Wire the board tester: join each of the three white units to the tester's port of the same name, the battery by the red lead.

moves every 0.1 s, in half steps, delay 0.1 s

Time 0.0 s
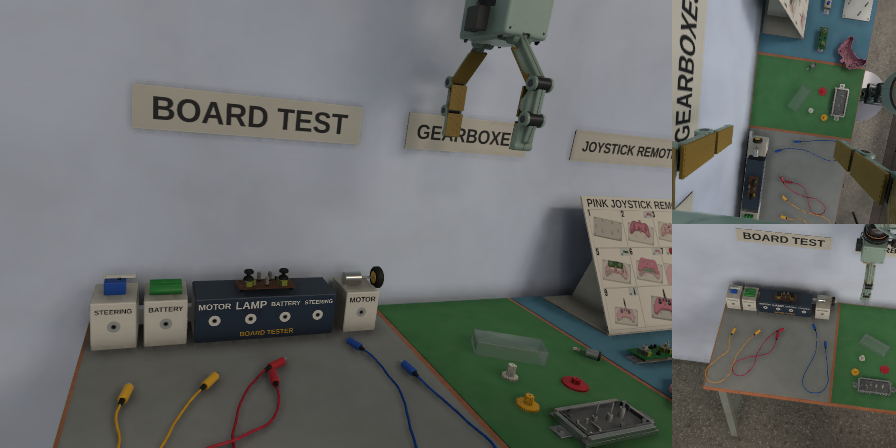C515 R563515450500600500533500406176e622374365

hold
B505500500
B516500500
B532500500
B545500501
B553500501
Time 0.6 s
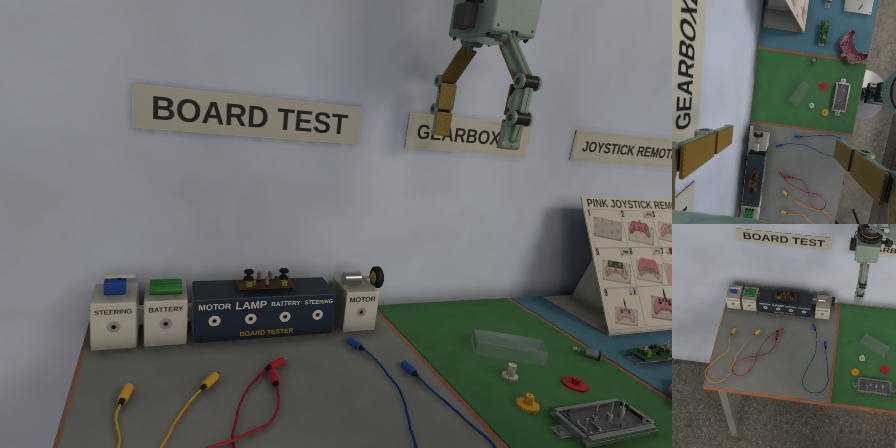C515 R555515448499600500533500406176e617374363

B554500500
B548500500
B537500500
B522500500
hold
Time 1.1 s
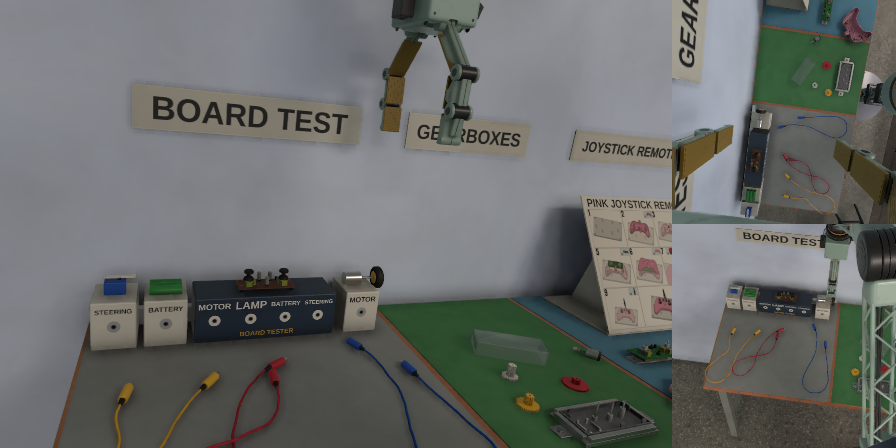C515 R532515439501600500534500406176e592374355

hold
hold
hold
hold
hold
R489508495500506500460
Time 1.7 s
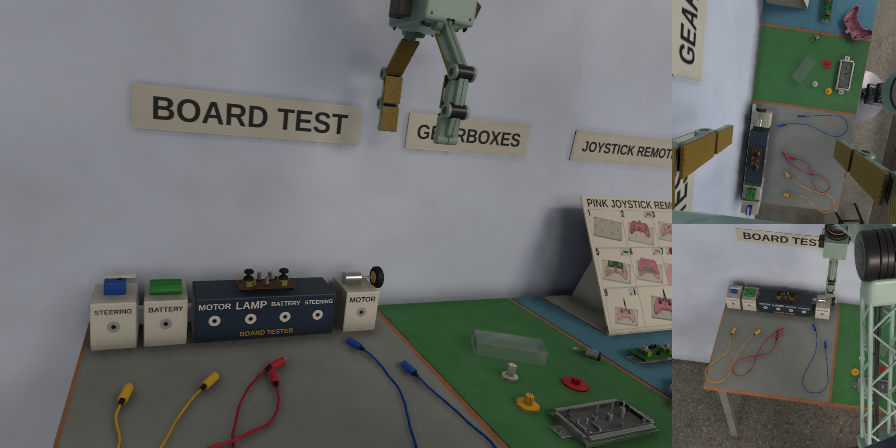C515 R532515439500600500534500406176e591374354

R478516487500514500460
R459530475500524500460
R442540467500530500460
R435546464500536500460
R433548463500536500460
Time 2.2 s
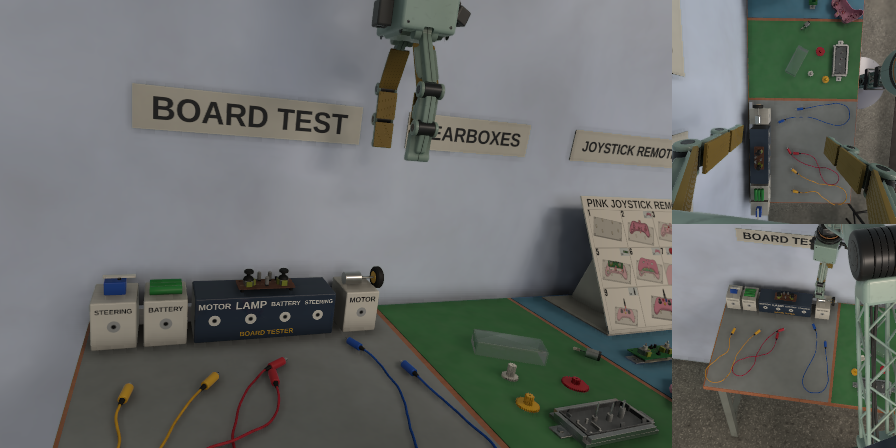C515 R524520435500600500518500402142e586376354

R435546464499536502460
R433546463501536503460
R433548463499538502461
R434544461501538503500
R434546466501536503500
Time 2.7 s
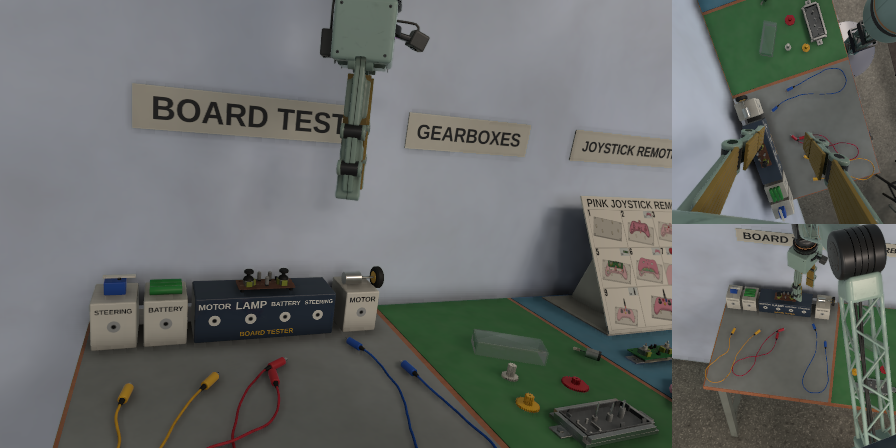C515 R507532425501600500485500401069e573381355

R436546462499536502500
R433546463499538502500
R433548463499538502500
R436546462500536504500
R435546464500536504500
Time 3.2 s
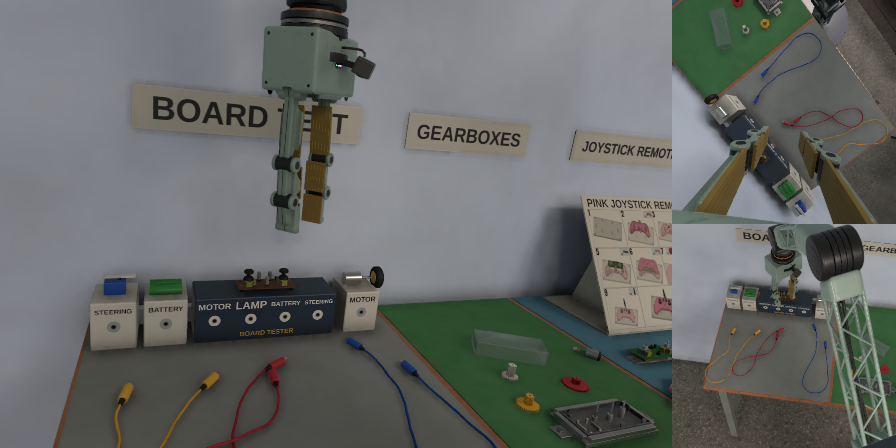C515 R490545416502600500452501412059e560389354

R433546463501536503500
R433546463499536502500
R434548461499536502500
R435546464500538504500
R433548463500538504500
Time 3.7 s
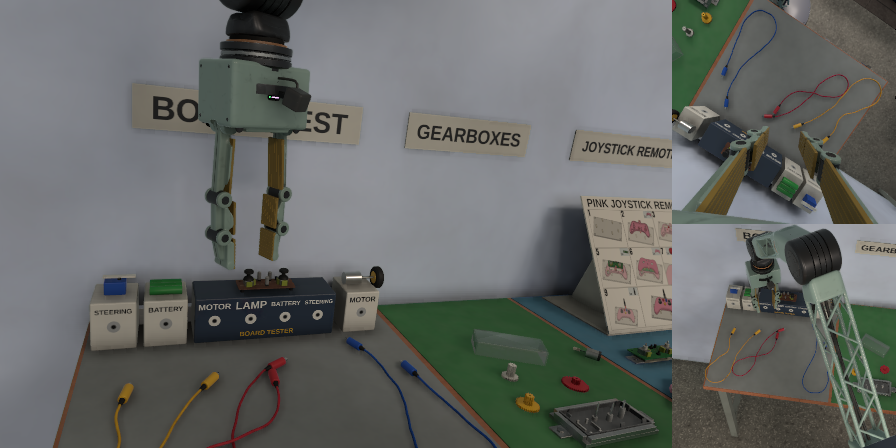C515 R473557406502600500426501432059e546397353

R435548464501538503500
R433554463501536503500
R433556463501536503500
R435558464500536504500
R435560464500536504500
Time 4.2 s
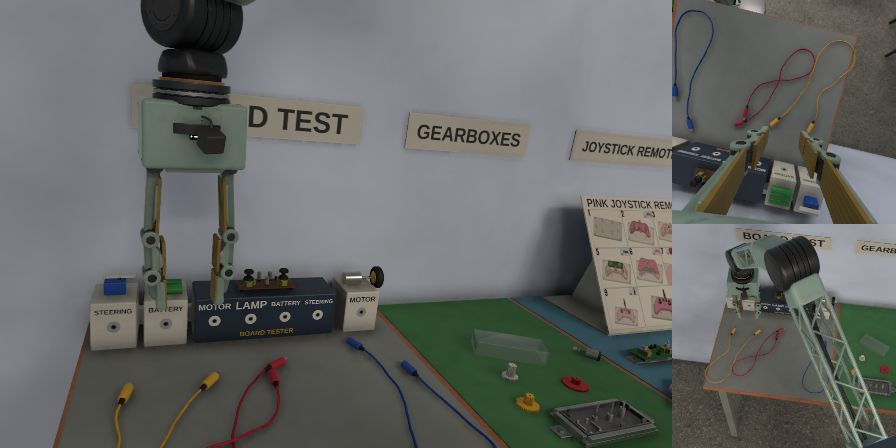C515 R456570396501600500408501461059e532409350

R442558467500534504500
R450552471501528503500
R465538481501520503500
R478522487500512504500
R489510495
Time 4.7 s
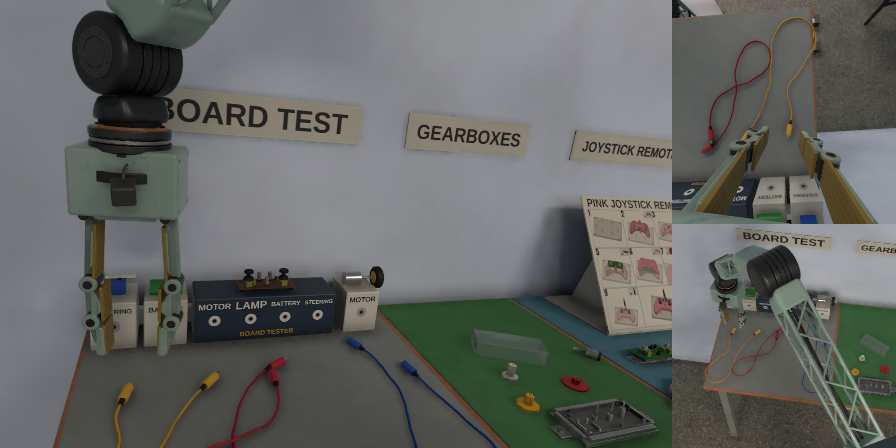C515 R442584388502600500401502488059e520421347

hold
R500500500499500502500
R502498501
hold
hold
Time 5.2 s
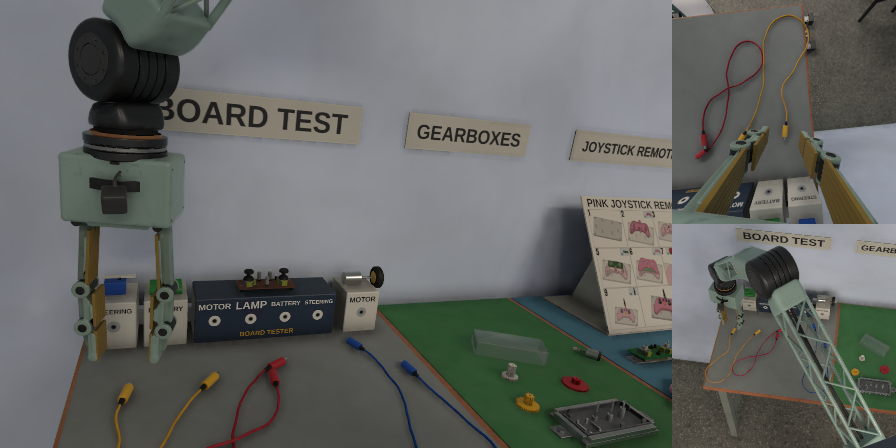C515 R441585388500600500400500490059e519421347

hold
R499514497500500500470
R499532497
R500558496
R501568494
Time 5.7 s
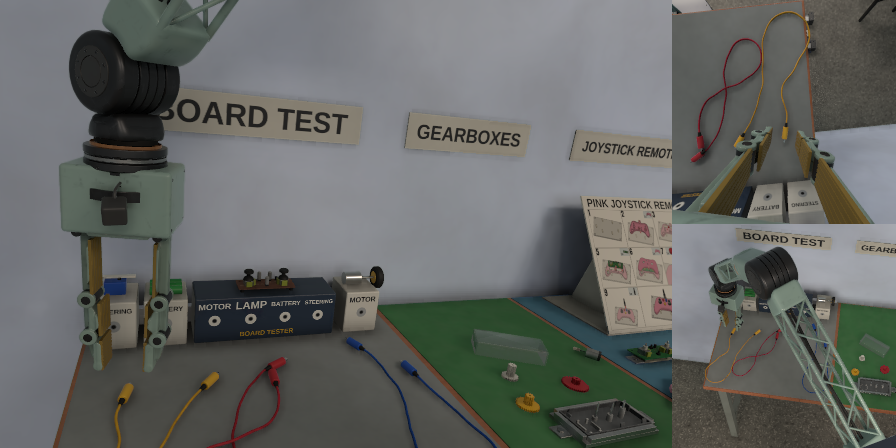C515 R441589387500600500400500490039e518423348

R501562494500498500500
R501546498
R502528501
R500522500
hold
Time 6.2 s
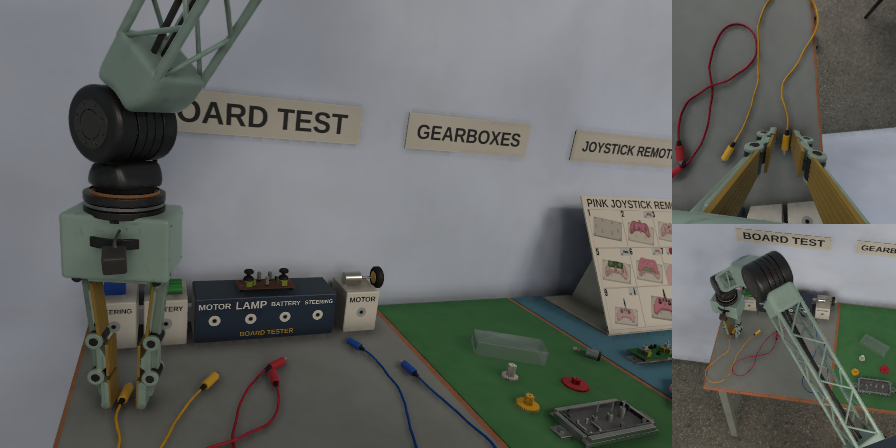C515 R441601387500600500401500489029e514431350

hold
R500506500
R500500500500500500490
R500498500500500500490
R500498500500500500490
hold
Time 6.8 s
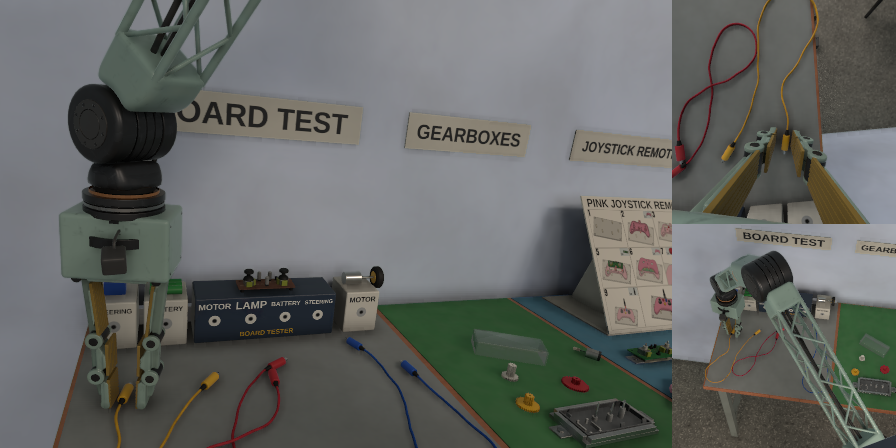C515 R441601386500600500401500489029e514431350

R500500500500500500481
hold
hold
hold
hold
